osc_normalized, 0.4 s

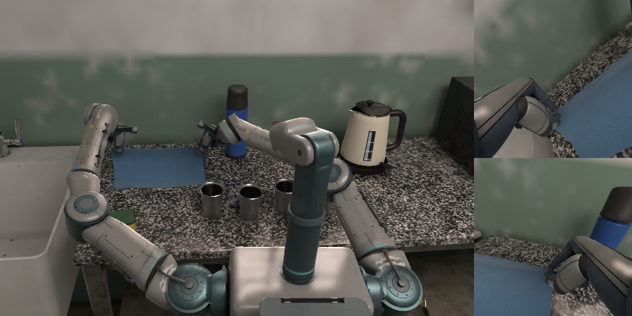R 697 217 98, 15 52 -84, 99 -6 14, 0, tips 16 37 122, 17 52 120, 7 34 78, -8 30 70, -17 31 62. L 676 471 99, 14 0 -99, -99 -4 -14, 0, tips 15 -38 121, 17 -53 120, 7 -33 72, -8 -29 66, -17 -31 58. Camera -552 155 804, 86 -4 -51, -3 -100 3

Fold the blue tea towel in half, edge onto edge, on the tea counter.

[0.186, -0.056, 0.267, -0.026, -0.420, 0.002, 1.00, 0.000, 0.000, 0.000, 0.000, 0.000, 0.000, 0.000, 0.000, 0.000, 0.000, 0.000, 0.000, 0.000, 0.000, 0.000, 0.184, -0.030, 0.269, 0.004, -0.415, -0.124, 1.00, 0.000, 0.000, 0.000, 0.001, 0.007, -0.002, 0.000, 0.000, 0.000, 0.000, 0.000, 0.000, 0.000, 0.000, 0.000]
